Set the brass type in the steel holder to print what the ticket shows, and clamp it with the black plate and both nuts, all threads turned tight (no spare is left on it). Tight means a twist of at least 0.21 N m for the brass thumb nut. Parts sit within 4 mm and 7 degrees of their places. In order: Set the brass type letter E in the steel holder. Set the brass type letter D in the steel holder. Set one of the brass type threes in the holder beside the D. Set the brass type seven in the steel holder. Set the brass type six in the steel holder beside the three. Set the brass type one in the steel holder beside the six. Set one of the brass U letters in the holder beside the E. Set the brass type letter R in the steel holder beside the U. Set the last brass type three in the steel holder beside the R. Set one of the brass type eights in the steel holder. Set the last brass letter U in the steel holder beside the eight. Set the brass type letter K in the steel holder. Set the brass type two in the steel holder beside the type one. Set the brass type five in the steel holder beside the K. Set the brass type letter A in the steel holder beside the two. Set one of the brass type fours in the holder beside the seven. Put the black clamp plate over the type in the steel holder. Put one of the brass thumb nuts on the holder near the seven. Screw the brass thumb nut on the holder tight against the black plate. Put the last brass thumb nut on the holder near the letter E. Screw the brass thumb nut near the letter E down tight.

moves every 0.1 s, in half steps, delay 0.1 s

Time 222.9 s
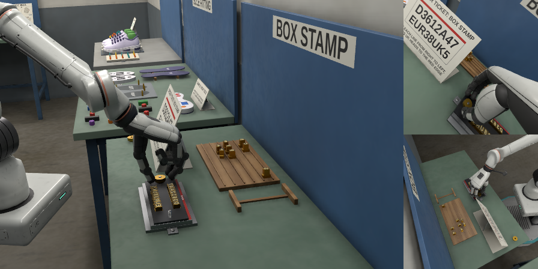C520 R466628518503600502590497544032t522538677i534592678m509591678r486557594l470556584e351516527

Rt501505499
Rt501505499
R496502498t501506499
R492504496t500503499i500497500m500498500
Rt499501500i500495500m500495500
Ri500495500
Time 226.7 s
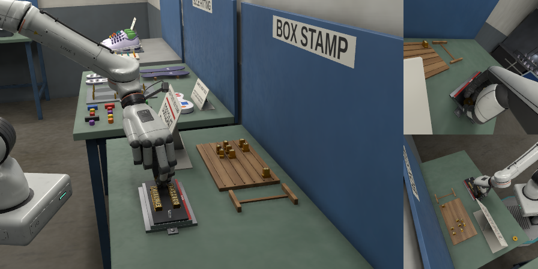C520 R465629517502600498533497406018t522544676i534582678m509586677r485561579l469559572e359516529

R500498498500604502500
R500498498502606504500
R498498498502608502500
R498498498502610502500
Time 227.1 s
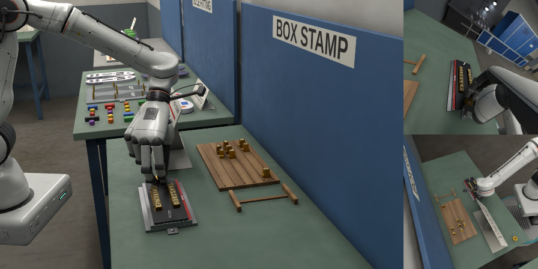C520 R465629517500600497454497411018t520545676i534581677m509586678r485561579l469559572e384522533

R498498498502602502500t504529490i497487495
R498498500504586502500
R496498500504560502500
R496498502502534500500t510528491m499482492
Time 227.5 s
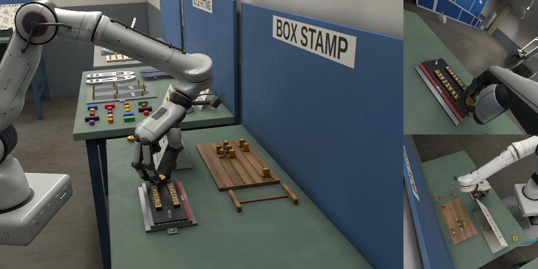C520 R465629517497600498411497455016t514546675i534580677m509587678r485561579l469559572e398529530

Rt512528491
hold
Rt514528491i497489496
R496498504502504500500
R496498504502518500500t515528491
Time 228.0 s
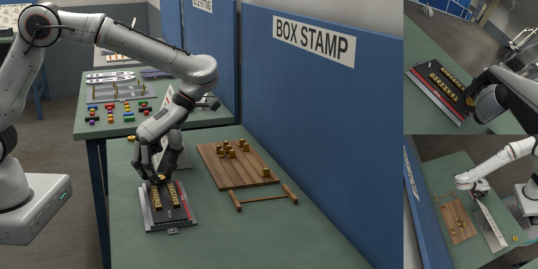C520 R465629517498600498409497459016t514546675i534579677m508587678r485561579l469559572e399530530

R496498502502538500500
R494498502502562500500t516528490m499481491
R496498502502576500500
R496496504502568500500t517529490
